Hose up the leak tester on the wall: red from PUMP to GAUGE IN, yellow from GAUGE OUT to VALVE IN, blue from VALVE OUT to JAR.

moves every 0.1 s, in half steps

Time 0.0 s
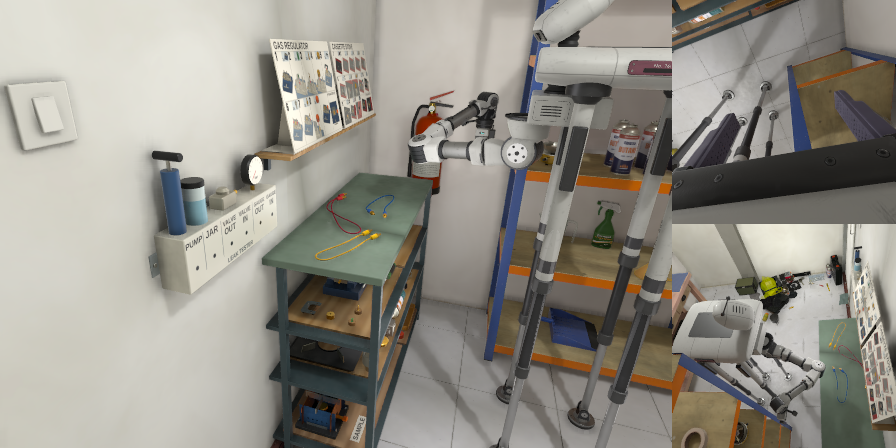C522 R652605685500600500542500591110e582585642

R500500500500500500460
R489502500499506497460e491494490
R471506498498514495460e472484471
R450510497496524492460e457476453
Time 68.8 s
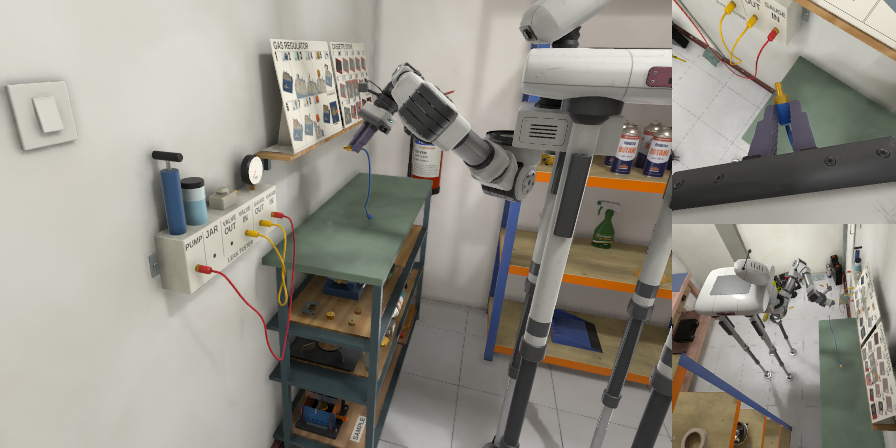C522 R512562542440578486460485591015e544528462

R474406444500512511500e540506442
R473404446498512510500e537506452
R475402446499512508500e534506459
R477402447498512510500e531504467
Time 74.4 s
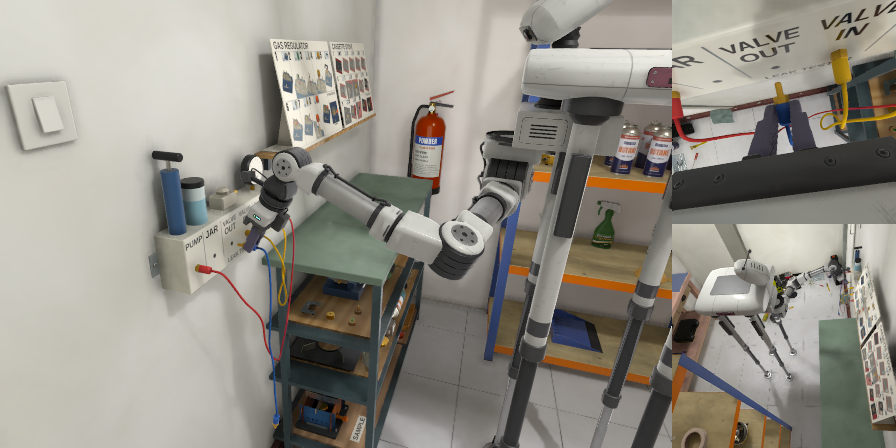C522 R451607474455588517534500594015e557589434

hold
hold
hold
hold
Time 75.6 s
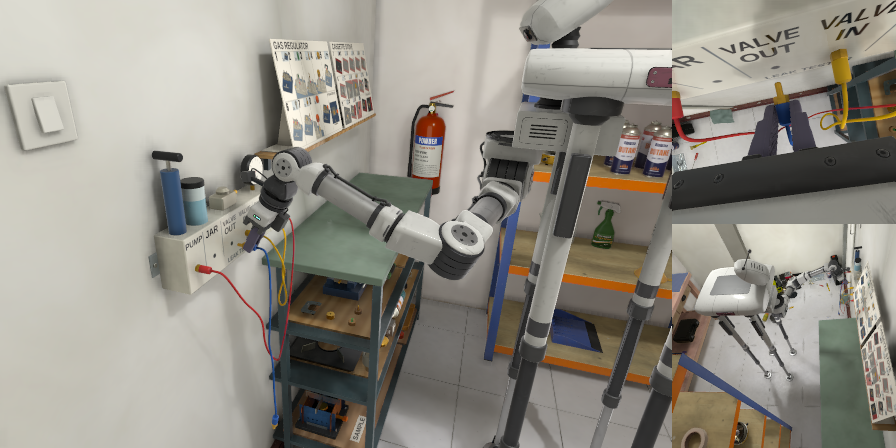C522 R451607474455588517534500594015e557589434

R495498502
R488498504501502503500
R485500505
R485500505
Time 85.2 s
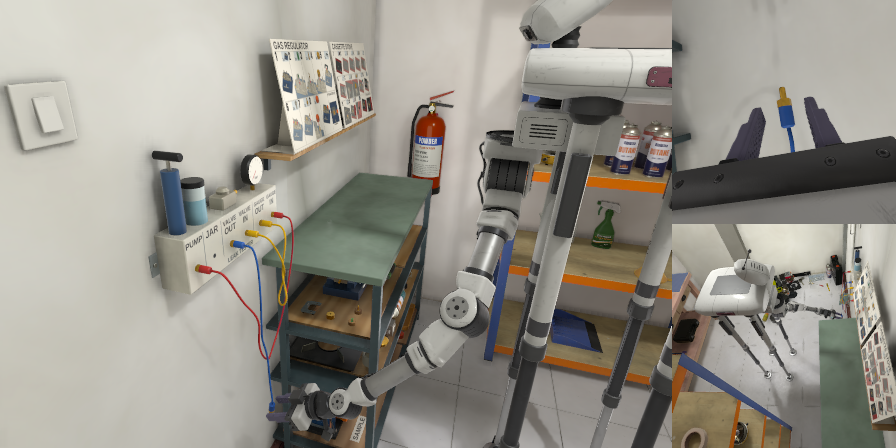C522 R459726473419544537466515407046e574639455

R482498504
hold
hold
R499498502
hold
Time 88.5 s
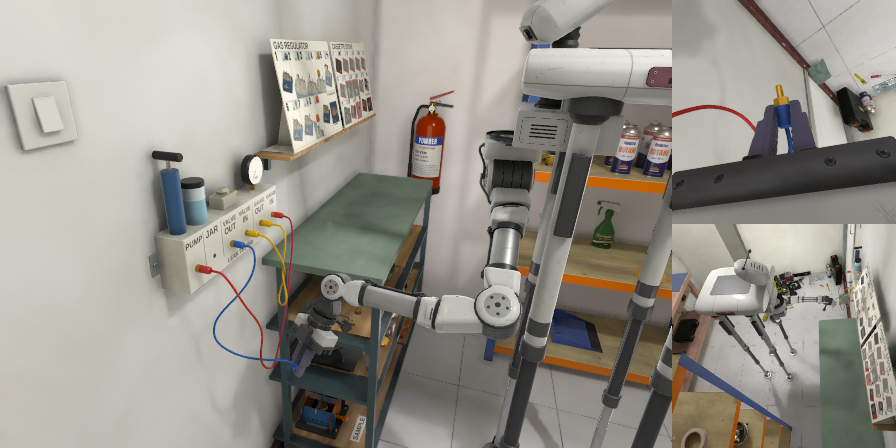C522 R477682458459587473568510427015e585627438

R514442486512468485500
R514442486512468485500
R511442487514468486500
R511442487516466486500
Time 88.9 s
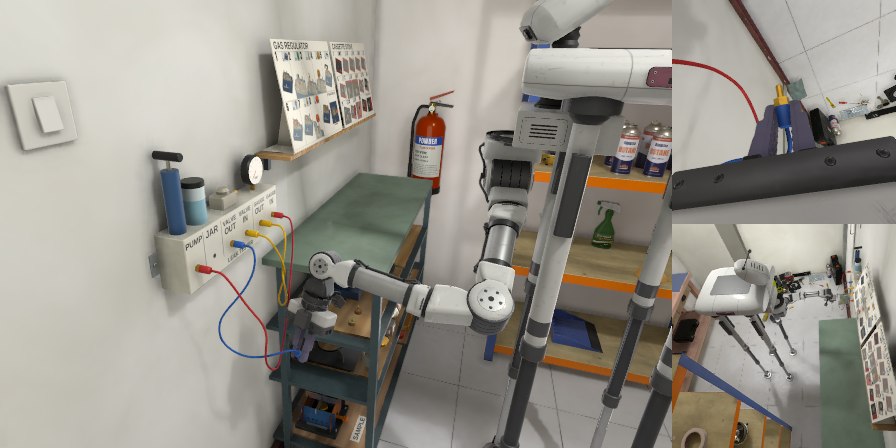C522 R479671456473593474582508444015e579623438

R513442488517466489500
R513442488516466491500
R512444485516468491500
R511444487518468492500e481476493
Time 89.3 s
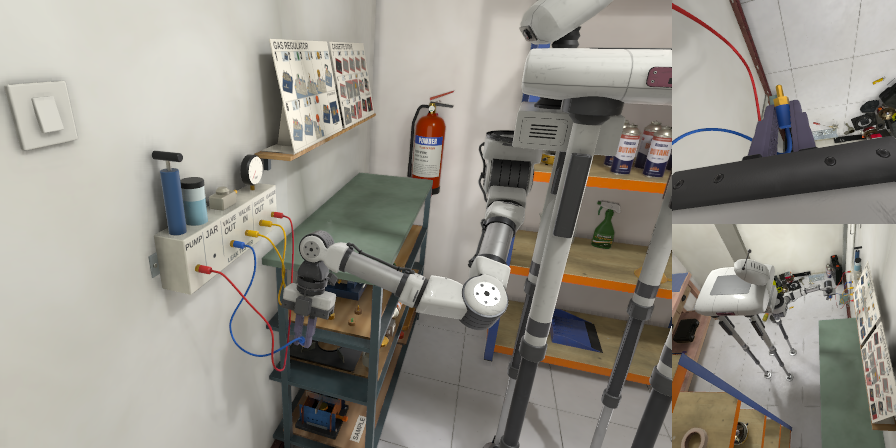C522 R482657453487597481595507469015e575620437

R511442487517468493500e488458481
R511440487519466494500e494442470
R513442488519466494500e499436468
R511442487518468496500e505436468
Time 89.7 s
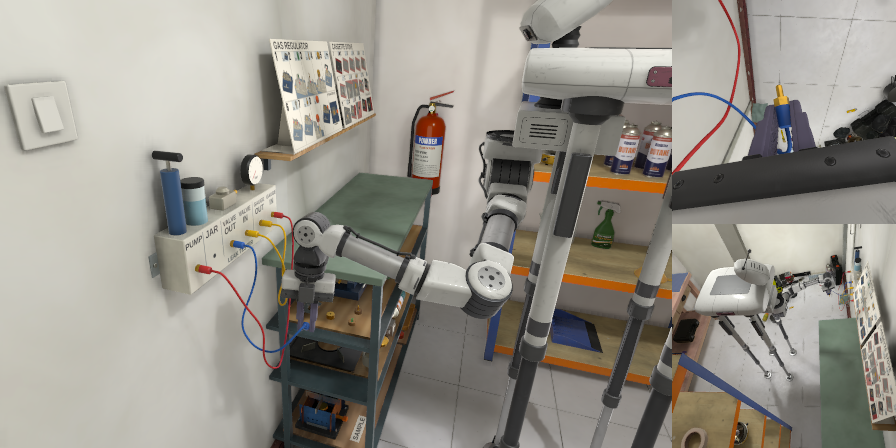C522 R485645450494600492600505495015e573609432

R511442487520468499500e509436469
R506444489520468499500e509440474
R502446490519466500500e511438476
R496448492520466503500e511448481
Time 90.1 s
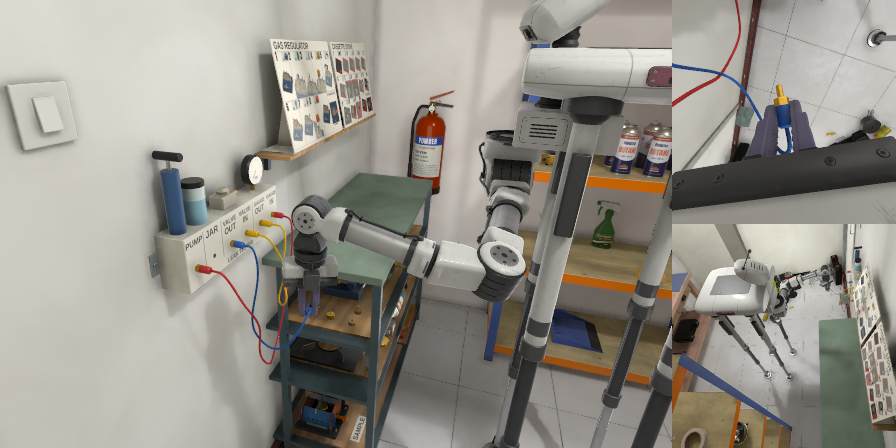C522 R486633448495600505598504520015e575596427

R491452495520468503500e506468489
R484456496519468505500
R479458499518468504500
R474460501517466506500
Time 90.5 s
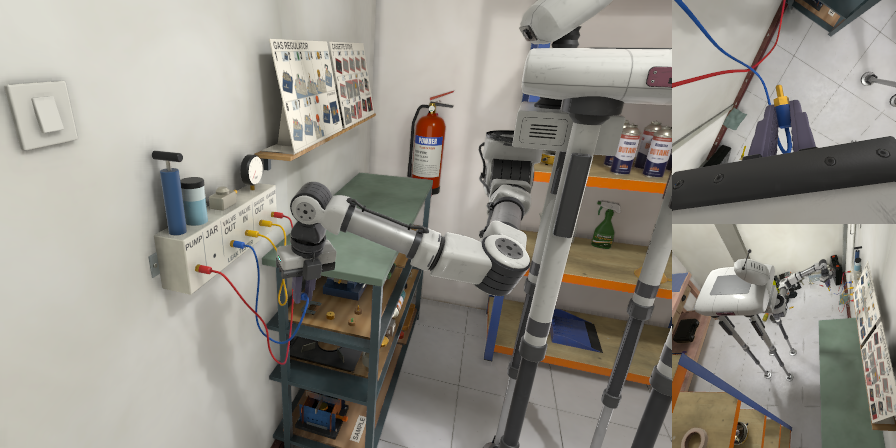C522 R483624447490598516592503540015e575592425

R466462505518466509500
R460466505517468511500
R456470505516468510500
R450474510516468510500e485498507
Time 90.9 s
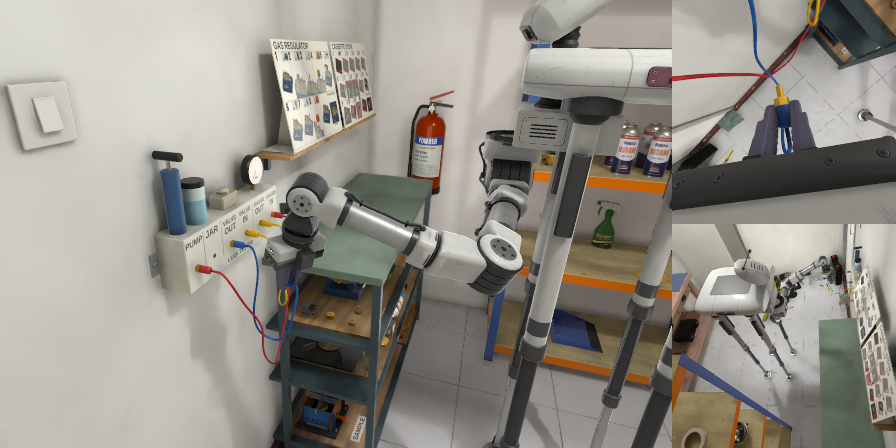C522 R473616449477594525577502564015e572592427

R445476510515466512500e485498507
R443474509514466514500
R445474512514468516500e481514512
R445478512512468515500e479522516
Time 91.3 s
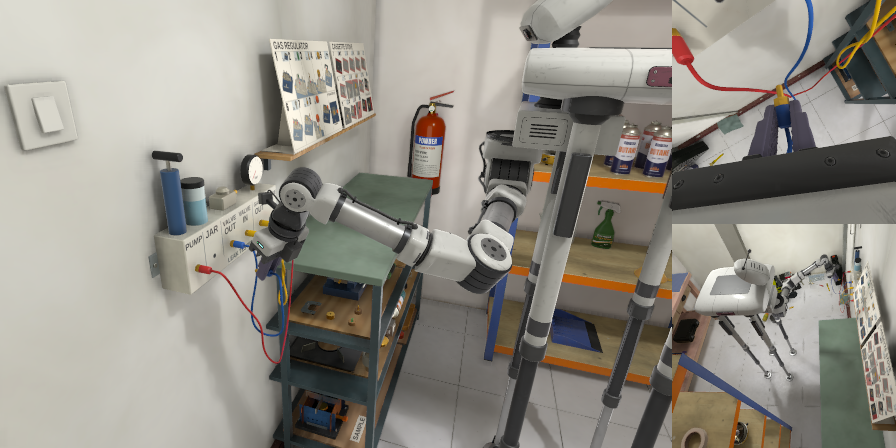C522 R463612451464589528562500579015e568593429

R443480511511466517500e483516513
R442482513511466517500
R443486516509470516500
R447492517506476513500
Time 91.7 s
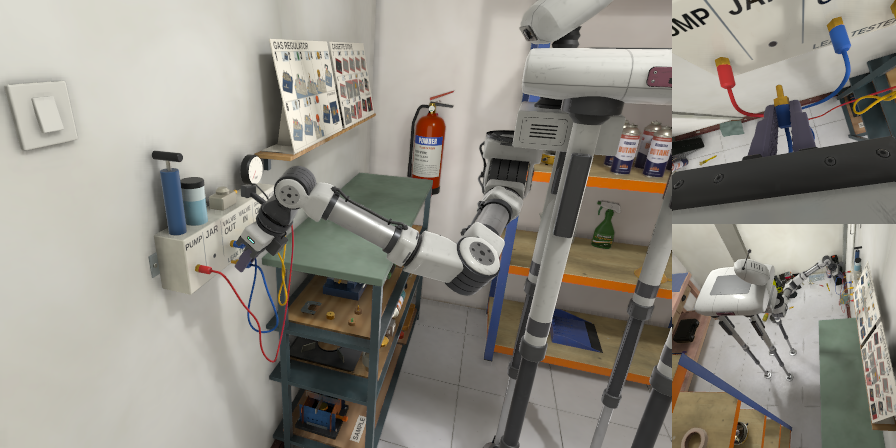C522 R451608454448582524541499591015e564596432

R454496515503484510500
R473498509502492505500
R490500503
hold
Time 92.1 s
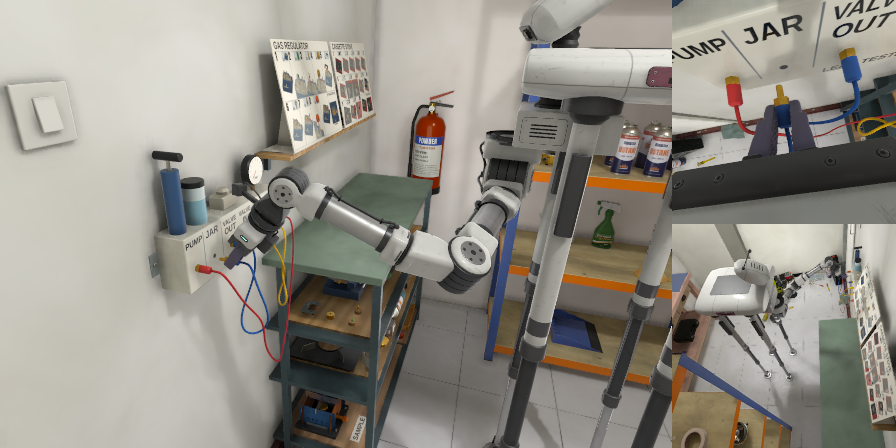C522 R445607456443579521534499594015e561597434

hold
hold
hold
R501500498
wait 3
R496500511501500504500
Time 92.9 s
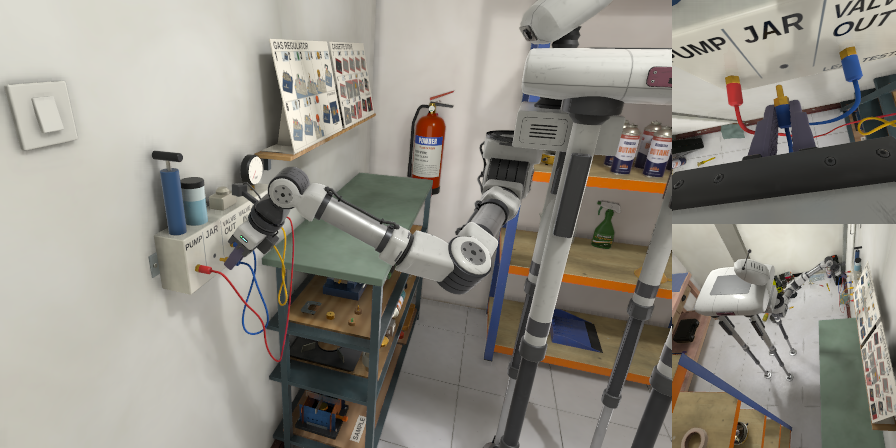C522 R445608455443579521534499594015e561597434

R490500522502500507500
R486502521
R485500512
R488500504
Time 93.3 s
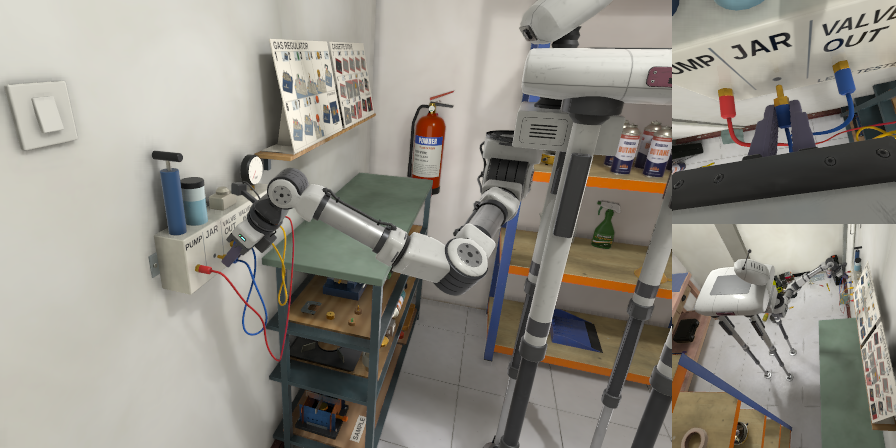C522 R443608459441578522534499594015e560598435

R493498502
R493500502e498492499
R493500502
R490500505
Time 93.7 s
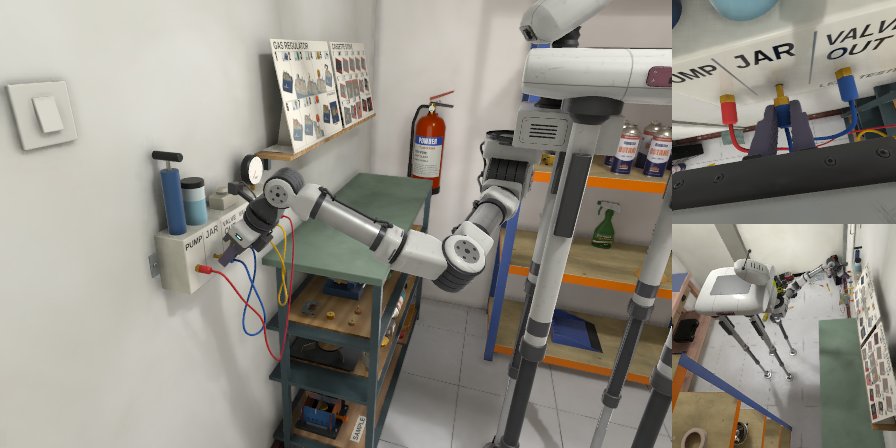C522 R441608459441578522534499594015e559596435

R487500506
R490502503
hold
R496502501
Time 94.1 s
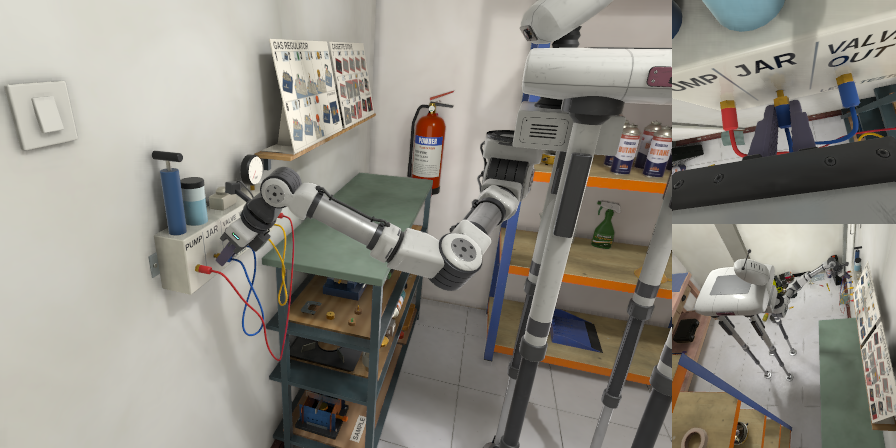C522 R439608460441578522534499594015e557596436

hold
hold
R490502503501500503500
R485504505
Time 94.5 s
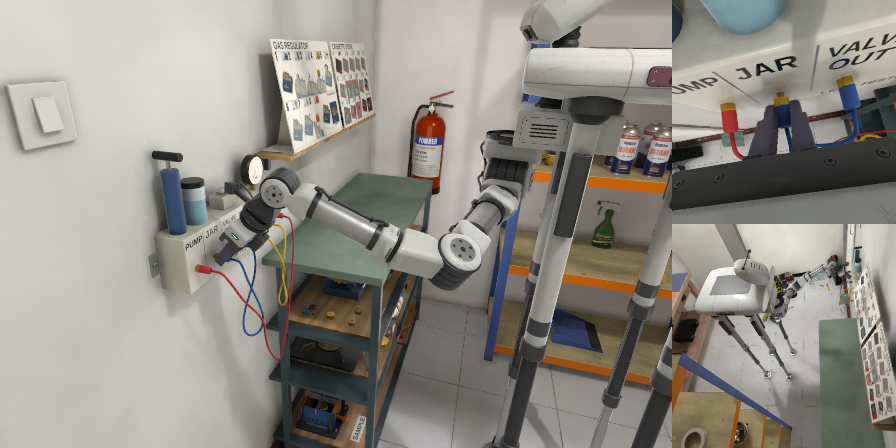C522 R439608460440577522534499594015e557596436

R481504506
R476504508499498502500
R476506508501498504500
R476506506
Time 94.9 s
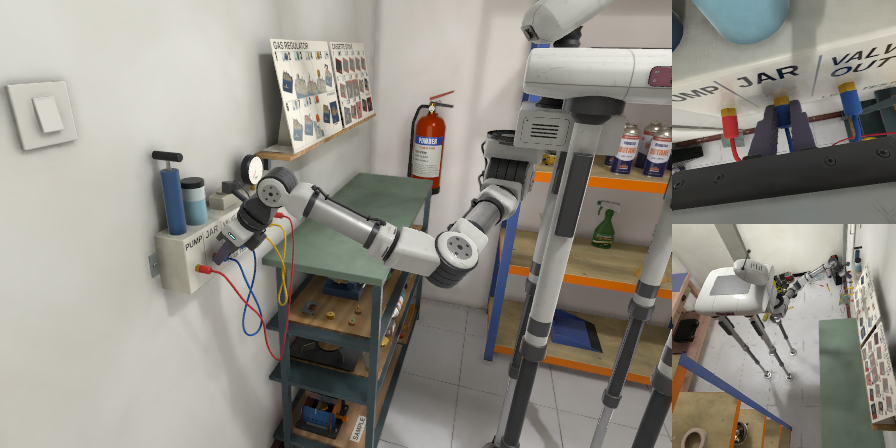C522 R437608461441577522534499594015e555596438

hold
hold
R488504504501498504500
R497502501499498502500
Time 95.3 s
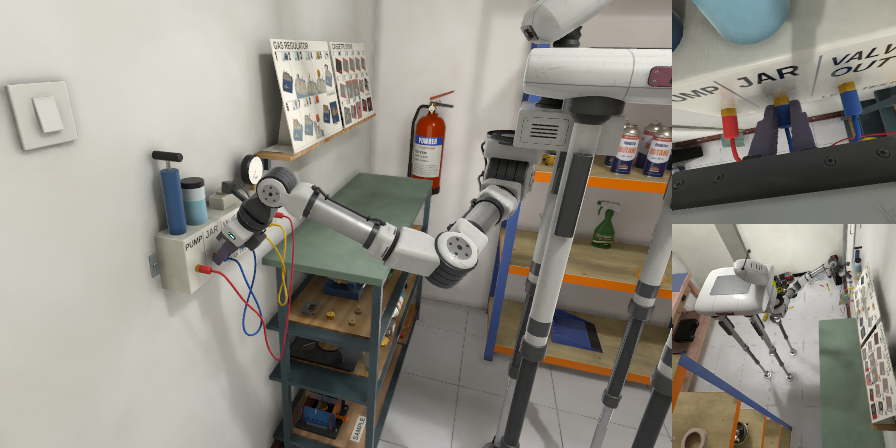C522 R437608461441577522534499594015e555596438

R501500498
R503500499500500500500
R503500499
hold
hold
R503500499500500500516
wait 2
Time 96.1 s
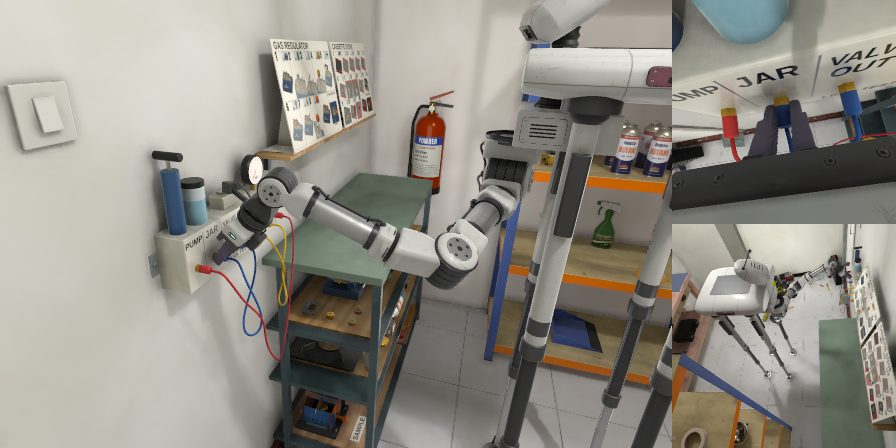C522 R437608461440577522534500594015e556596437

hold
R503500499
hold
R507490498
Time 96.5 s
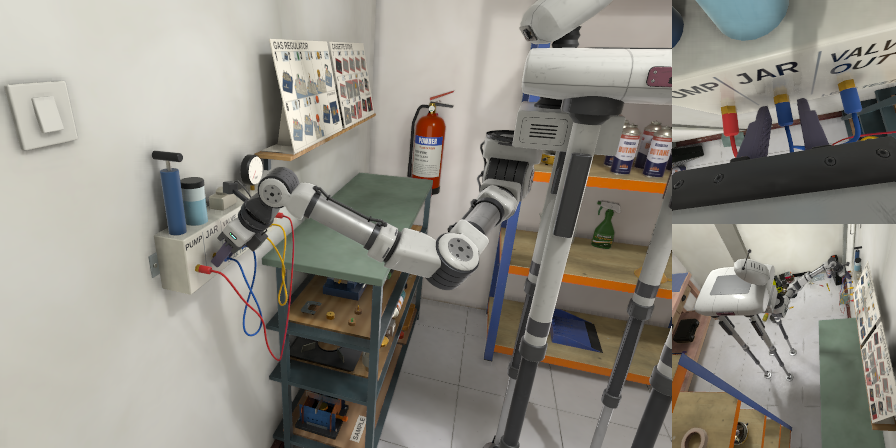C522 R438608460440577522534500594031e556596437

R519470494
R536454488e521478478
R554448481
R569452474
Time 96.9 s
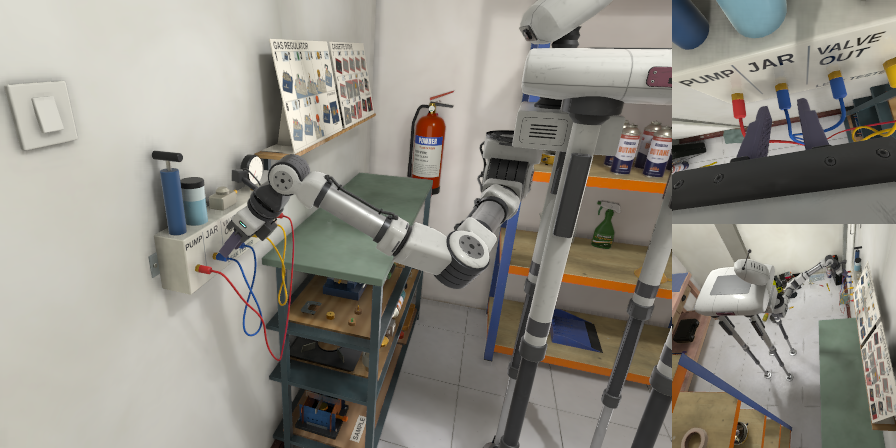C522 R443601459440577522534500594031e561593433

R579462471
R581472470e560502469
R583476470
R576480472
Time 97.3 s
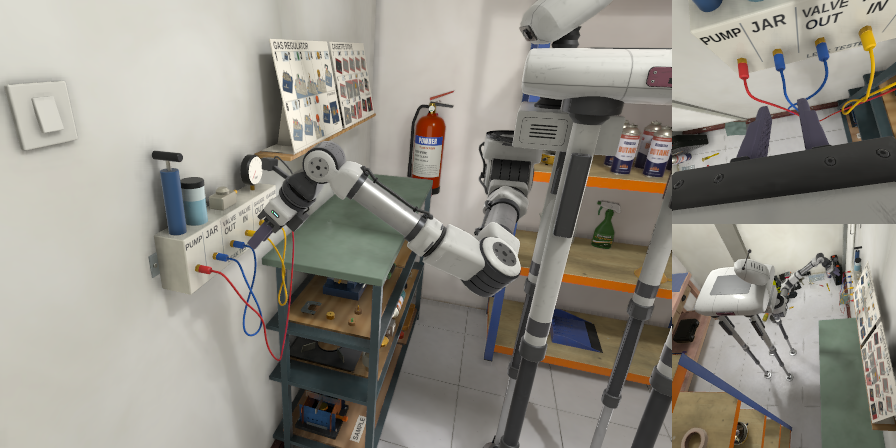C522 R462592452440577522534500594031e573594427

R559484479
R537492486
R517496493
hold
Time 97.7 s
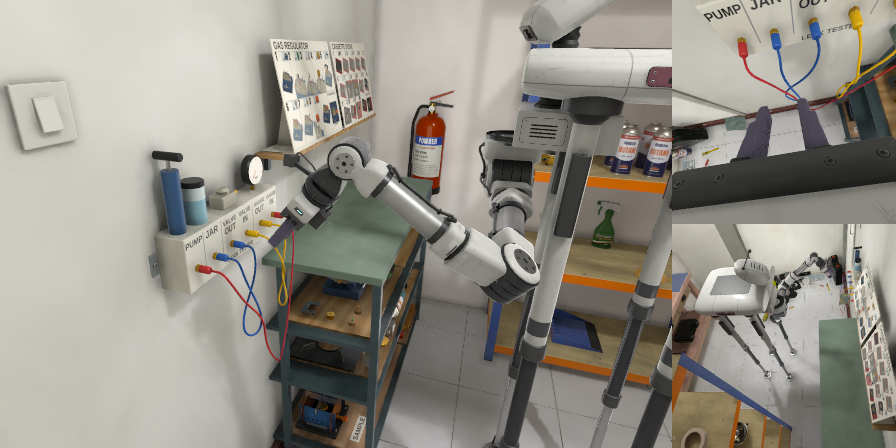C522 R471590448440577522534500594031e580596425

hold
hold
hold
hold
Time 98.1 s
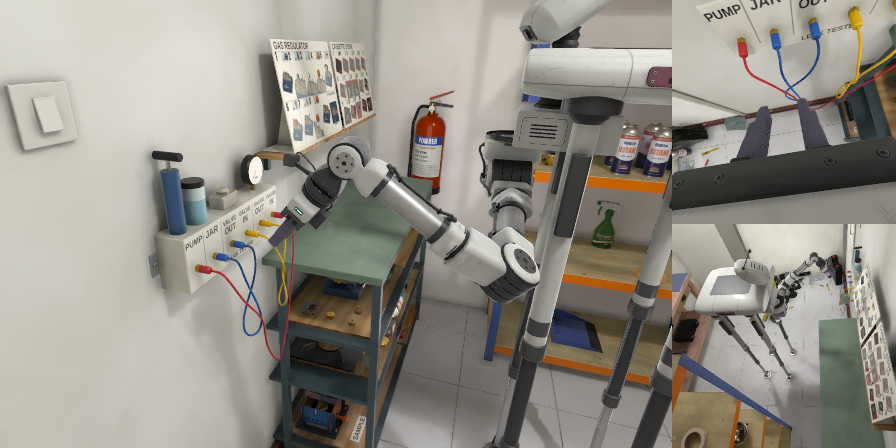C522 R471590448440577522534500594031e580596425

hold
hold
hold
hold
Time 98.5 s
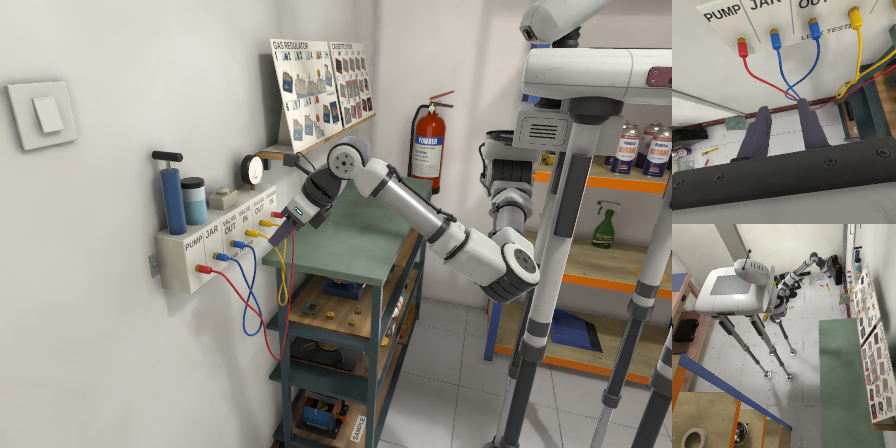C522 R471590448440577522534500594031e580596425

done
